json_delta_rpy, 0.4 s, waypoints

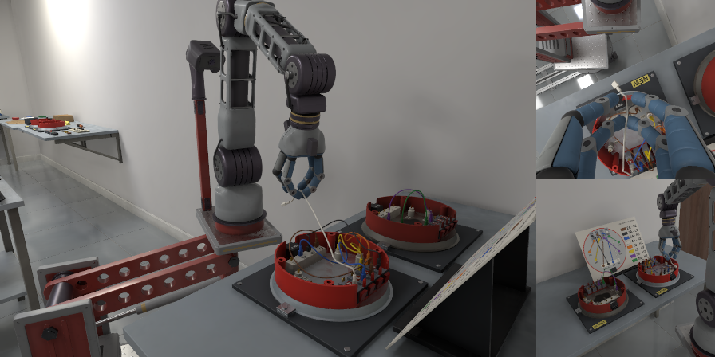R 351 -359 176, 1 21 -98, 100 -1 0, 16, tips 18 -16 147, 18 16 146, -18 6 145, -18 -6 144. Base. Camera 23 -1037 414, 34 90 -27, 93 -36 -2

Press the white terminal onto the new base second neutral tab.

{"arm": {"position": {"x": 4.1, "y": 14.5, "z": -0.2}, "rotation": {"roll": -1.5, "pitch": 0.4, "yaw": 2.5}, "thumb": {"thumb_x": 0.0, "thumb_y": 0.4, "thumb_z": 0.0}, "index": {"index_x": 0.0, "index_y": 0.1, "index_z": 0.0}, "middle": {"middle_x": 0.0, "middle_y": -4.1, "middle_z": -2.1}, "ring": {"ring_x": 0.0, "ring_y": 3.2, "ring_z": -1.4}}}
